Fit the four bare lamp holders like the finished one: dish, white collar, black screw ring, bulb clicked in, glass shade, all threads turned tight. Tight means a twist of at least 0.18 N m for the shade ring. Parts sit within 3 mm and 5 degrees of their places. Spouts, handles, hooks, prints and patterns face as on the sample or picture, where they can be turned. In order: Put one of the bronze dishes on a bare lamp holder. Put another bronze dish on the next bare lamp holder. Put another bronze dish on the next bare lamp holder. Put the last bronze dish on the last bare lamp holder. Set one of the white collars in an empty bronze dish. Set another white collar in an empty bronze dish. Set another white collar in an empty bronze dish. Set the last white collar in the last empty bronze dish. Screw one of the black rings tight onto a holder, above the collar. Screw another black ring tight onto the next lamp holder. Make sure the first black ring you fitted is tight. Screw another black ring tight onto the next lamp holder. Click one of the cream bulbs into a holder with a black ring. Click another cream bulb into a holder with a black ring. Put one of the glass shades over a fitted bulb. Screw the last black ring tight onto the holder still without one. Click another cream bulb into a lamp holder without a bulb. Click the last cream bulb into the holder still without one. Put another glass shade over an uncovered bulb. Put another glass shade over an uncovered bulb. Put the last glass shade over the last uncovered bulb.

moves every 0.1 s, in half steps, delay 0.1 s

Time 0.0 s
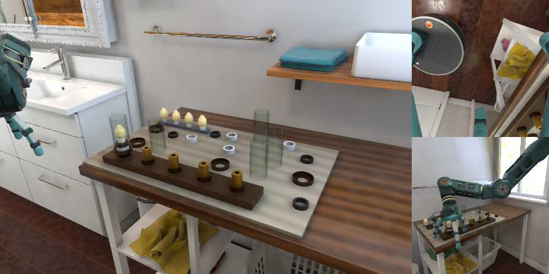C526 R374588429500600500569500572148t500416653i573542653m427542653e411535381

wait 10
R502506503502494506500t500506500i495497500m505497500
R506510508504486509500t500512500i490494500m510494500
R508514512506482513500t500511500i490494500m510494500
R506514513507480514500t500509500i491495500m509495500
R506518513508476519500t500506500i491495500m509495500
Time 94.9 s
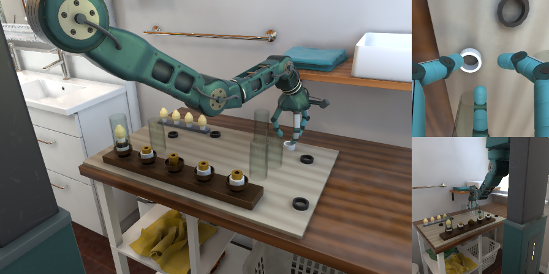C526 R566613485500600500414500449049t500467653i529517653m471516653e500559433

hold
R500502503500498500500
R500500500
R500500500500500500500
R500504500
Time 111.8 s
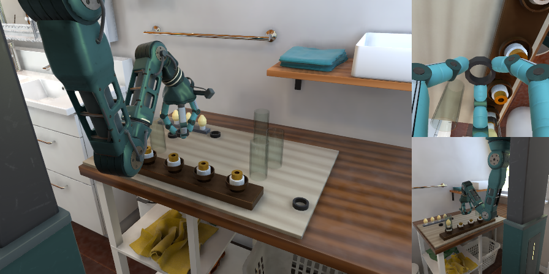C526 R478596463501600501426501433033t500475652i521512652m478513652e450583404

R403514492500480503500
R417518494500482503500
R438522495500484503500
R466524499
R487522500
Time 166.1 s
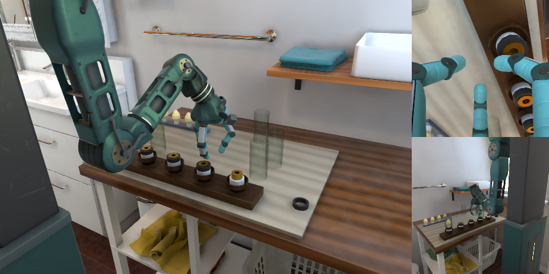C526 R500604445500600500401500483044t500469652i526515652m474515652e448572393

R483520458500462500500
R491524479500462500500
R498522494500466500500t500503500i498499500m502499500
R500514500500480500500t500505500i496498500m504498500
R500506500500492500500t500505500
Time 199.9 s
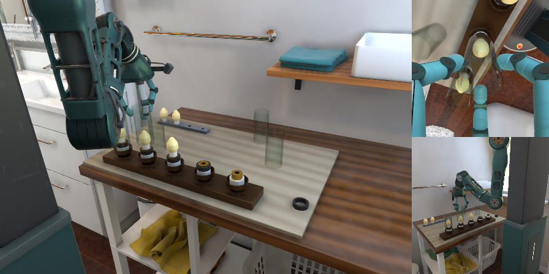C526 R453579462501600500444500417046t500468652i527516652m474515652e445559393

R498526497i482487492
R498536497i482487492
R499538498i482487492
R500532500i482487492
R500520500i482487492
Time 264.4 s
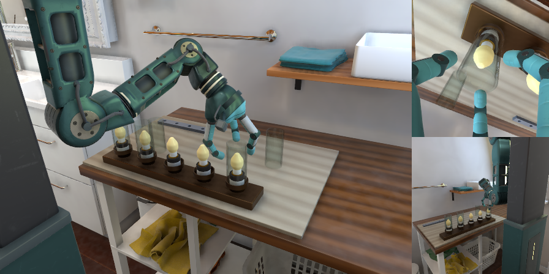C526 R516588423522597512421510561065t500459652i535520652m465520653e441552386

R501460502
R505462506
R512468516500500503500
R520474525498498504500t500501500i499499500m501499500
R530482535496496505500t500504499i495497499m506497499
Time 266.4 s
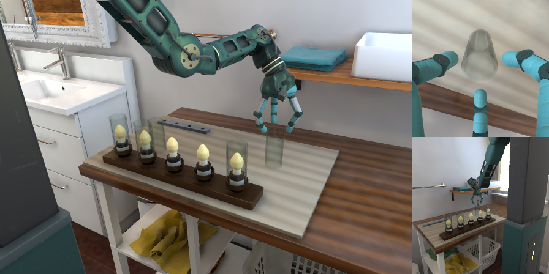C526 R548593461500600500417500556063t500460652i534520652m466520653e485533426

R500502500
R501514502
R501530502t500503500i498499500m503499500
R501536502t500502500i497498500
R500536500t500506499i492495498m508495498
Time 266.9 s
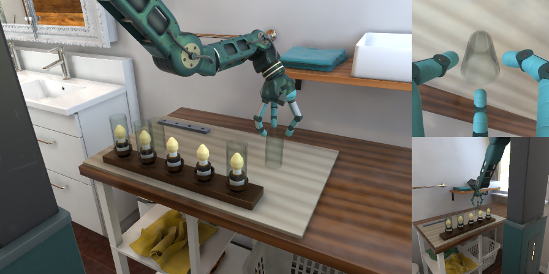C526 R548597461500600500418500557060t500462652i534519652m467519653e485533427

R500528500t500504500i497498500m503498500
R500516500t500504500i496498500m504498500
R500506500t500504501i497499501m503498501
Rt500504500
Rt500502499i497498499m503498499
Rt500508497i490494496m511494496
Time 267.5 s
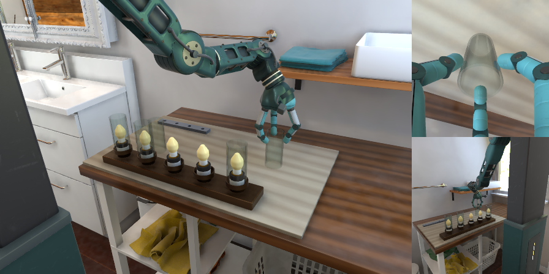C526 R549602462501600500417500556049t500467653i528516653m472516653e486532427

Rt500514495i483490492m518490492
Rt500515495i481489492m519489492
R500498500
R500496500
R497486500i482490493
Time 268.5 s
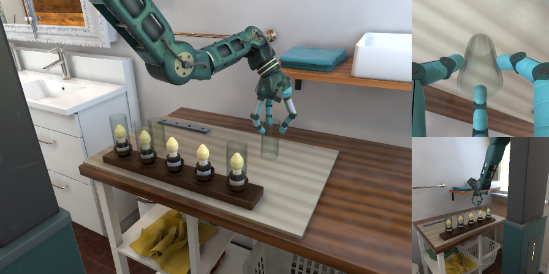C526 R543592459500600500414500550046t500468652i527516652m473515652e482536424

R422434462500472500500
R421434460500470500500
R421436460498470501500
R422436462498468501500
R426442464500468503500
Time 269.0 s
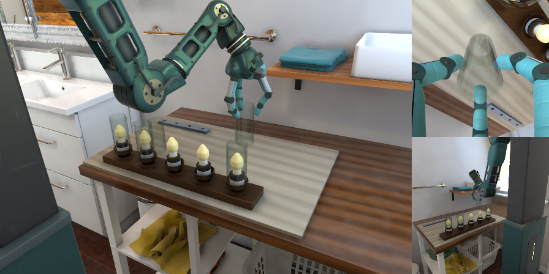C526 R523574449501600500403501526046t500468652i527516652m473515652e466547411

R433452466500472503500
R440466471498476501500
R446480476498480501500
R455492481498484501500
R463498485498488501500
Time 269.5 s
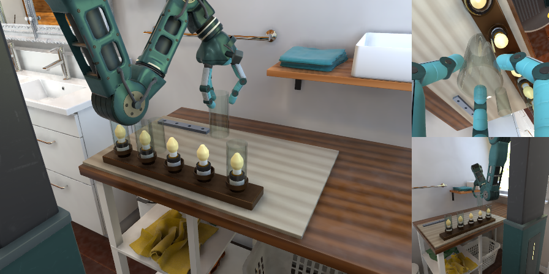C526 R506564440501600500400501503046t500468652i527516652m473515652e457550403

R470502488501490502500
R474504490501492502500
R480504490500494500500
R482506493500494500500
R484508495500494500500
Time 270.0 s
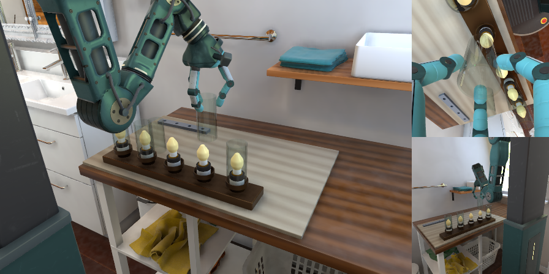C526 R499565437500600500400500495046t500468652i527516652m473515652e452551398

R486510495500496500500
R489512496498496501500
R493516498
R499518498
R500518500
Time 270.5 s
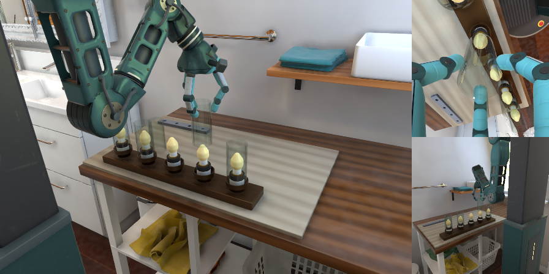C526 R496569437500600499400500492046t500468652i527516652m473515652e449552394

R500518500
R499518498
R500518500502500499500
R500520500
R500522500
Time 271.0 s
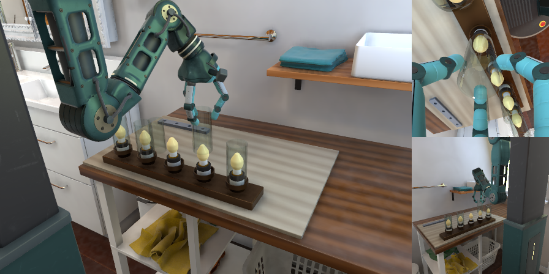C526 R496573436500600500400500492046t500468652i527516652m473515652e446552390

R499524498
R500518500
R500508500
hold
R500500500i483489493
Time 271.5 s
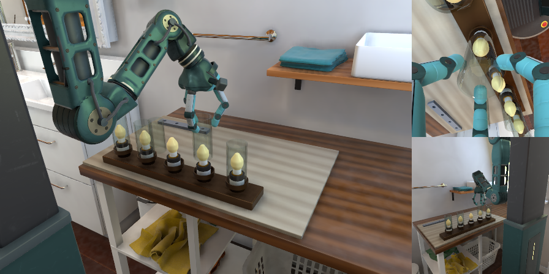C526 R496578436500600500400500492046t500468652i527516652m473515652e444552388

Ri483489493
R500508500i483489493
R502524499i483489493
R500536497i483489493
R499540498i483488493m517489493
R500534500i483488493
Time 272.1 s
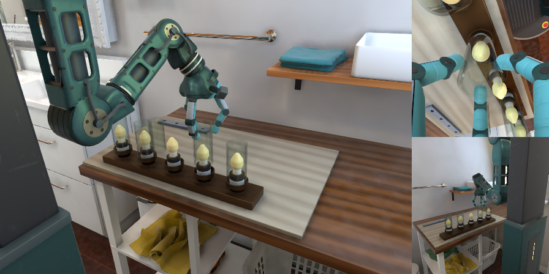C526 R496584436500600500400500492046t500468652i527516652m473515652e443552386

R500524500i483488493
R500516500i483488493
R500514500i483488493
R500512500i483488493
Ri483488492
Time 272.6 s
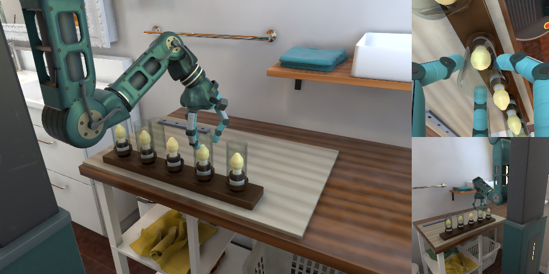C526 R496590436500600500400500492046t500468652i527516652m473515652e441552384

Ri483488492
Ri483488492
Ri483488493
R500502500t500507498i491494497m509494497
R500504500t500501500i499500500m501500500
R500504500t500499500i501500500m499500500
Rt500498500i501501500m499501500
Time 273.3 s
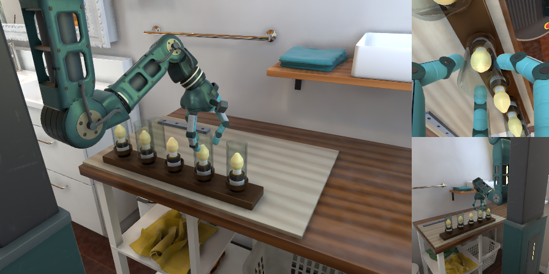C526 R496591436500600500400500492049t500467652i528516652m472516652e441552383

Rt500498500i501501500m499501500
Rt500498500i502501500m498501500
Rt500495500i505503500m494503500
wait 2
Ri502501500
R500494500
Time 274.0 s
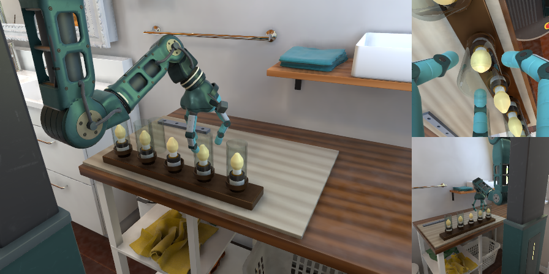C526 R496591436500600500400500492062t500461652i534519652m466520652e441552383

R500484500
R500474500
R500472500
R500472500
R498472501
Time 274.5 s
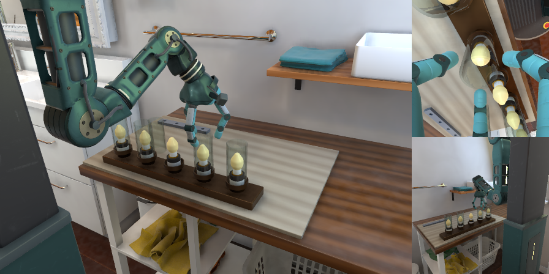C526 R496586436500600500400500492062t500461652i534520652m466520652e442552384

R495474506
R491478512
R486484518498498501500
R484486522
R481488527500496500500
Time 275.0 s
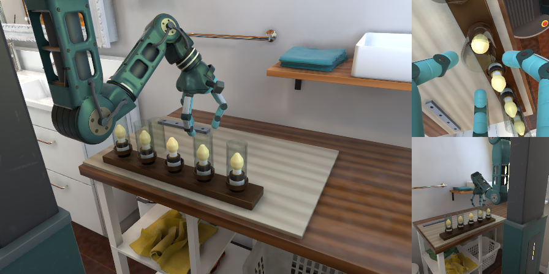C526 R494580439500600500400500491062t500461652i534520652m466520652e444552387

R477490533
R471492540500496500500
R462494549501496502500
R455498563501494502500
R449502575500494500500
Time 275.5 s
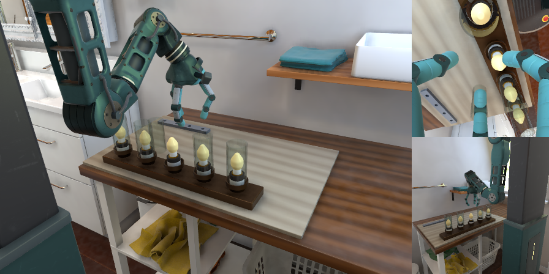C526 R486578450500600500401500487062t500461652i534520652m466520652e447552393

R444506584
R442506588501498502500
R443508587
R443510587
R442518582500502500500
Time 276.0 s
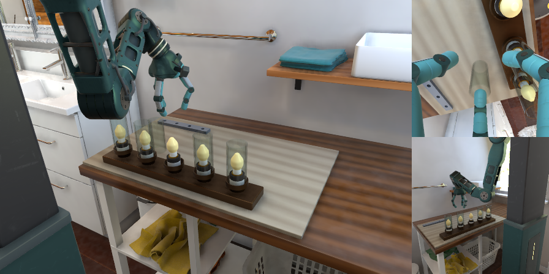C526 R471580472500600500401500485062t500461652i534520652m466520652e448550408

R440528579
R445538566501502502500
R457546549
R472544529
R485536514
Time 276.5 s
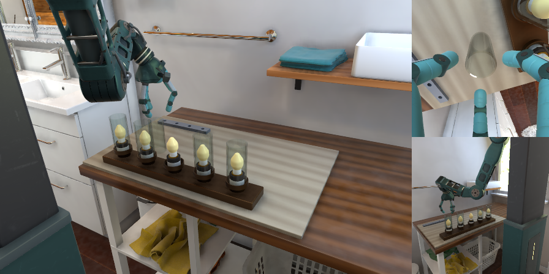C526 R457589490500600499401500486062t500461652i534520652m466520652e444545423

R495522504
R500510500
hold
hold
hold
R500514500
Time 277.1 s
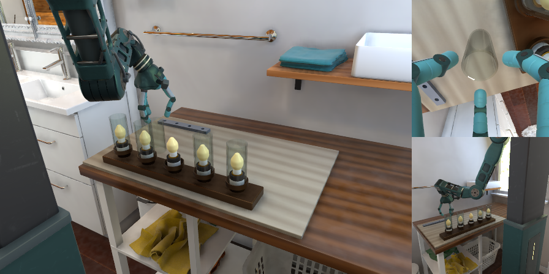C526 R456593491500600500401500486062t500461652i534520652m466520652e443545423

R500528500t500503500i498499500m502499500
R502536499t500502500i497498500m503498500
R502534499t500506499i492495498m508495498
R500526500t500504500i497498500m503498500
R500514500t500505500i496498500m504498500
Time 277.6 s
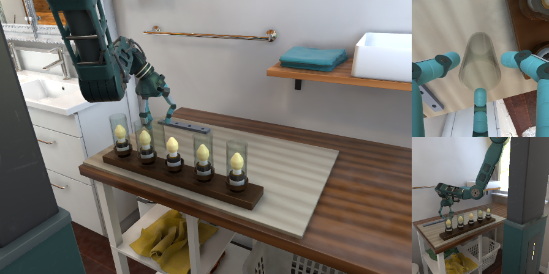C526 R456600491500600500401500486056t500463652i531518652m469518652e443545423

R500506500t500504501i498499501m503498501
Rt500501500i497498500
Rt500503499i496498499m504498499
Rt500509497i489494496m511494496
Rt500515494i482490492m518490492
R500498500t500515495i481489492m519489492
R500492500
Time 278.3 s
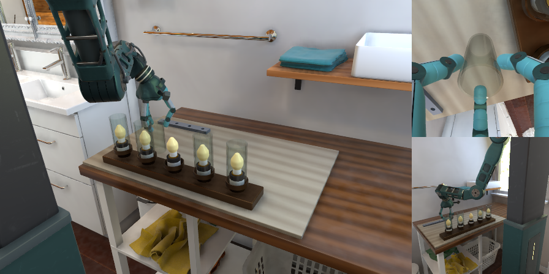C526 R456602491500600500401500486046t500469652i527516652m473516652e443545423

R500478500
R503464498
R516440488
R529422472500498500500
R540416454500492500500
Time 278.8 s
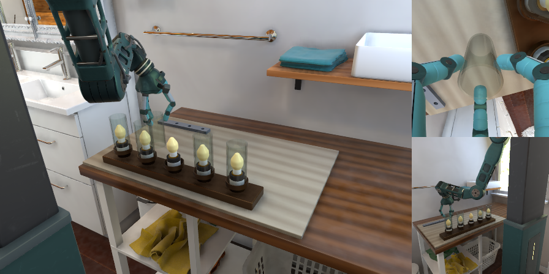C526 R457594490500600500401500486046t500469652i527516652m473516652e444546422

R545420440499488498500
R545424430499482498500
R539428427500478500500
R532436427498476501500
R527446434497478500500
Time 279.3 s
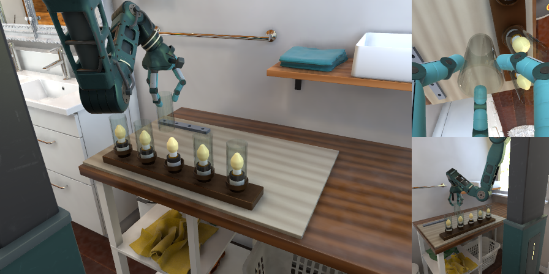C526 R468573474500600501404500473046t500469652i527516652m473516652e447549412

R522460440499484498500
R516474445
R510486454
R505494461498504501500
R503500468498506501500
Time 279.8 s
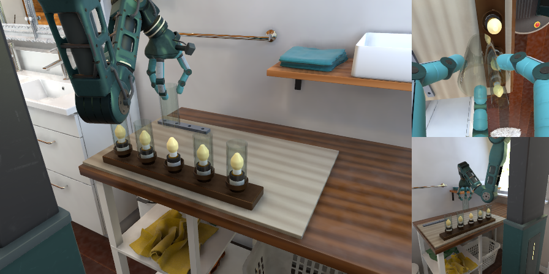C526 R474564458500600500407500463046t500469652i527516652m473516652e448551404

R502504473500508500500
R501506479499508498500
R503508480499506498500
R502510483500506500500
R501512484500506500500
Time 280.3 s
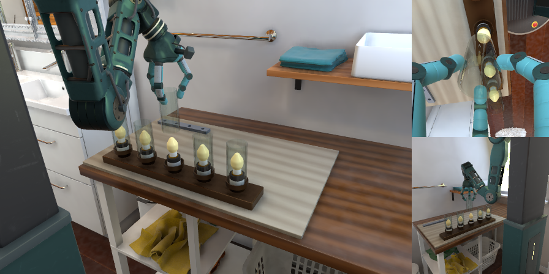C526 R474565451500600500405500468046t500469652i527516652m473516652e447552398

R500514490500504500500
R499516496
R499518498
R500518500
R500520500
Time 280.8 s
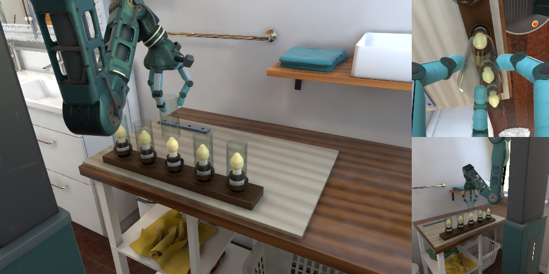C526 R474569449500600500404500471046t500469652i527516652m473516652e446552393

R500520500
R500520500
R500520500
R500524500
R500524500
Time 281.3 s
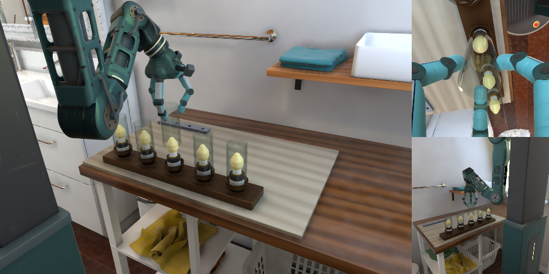C526 R474575449500600500404500471046t500469652i527516652m473516652e446552389

R500514500
hold
hold
hold
R500514500
R500532500
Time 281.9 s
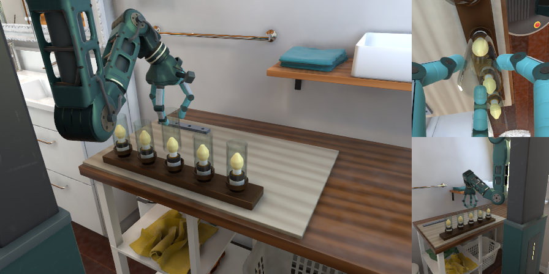C526 R474578449500600500404500471046t500469652i527516652m473516652e445552387

R502542499
R502540499
R499530498
R498520501
R500514500
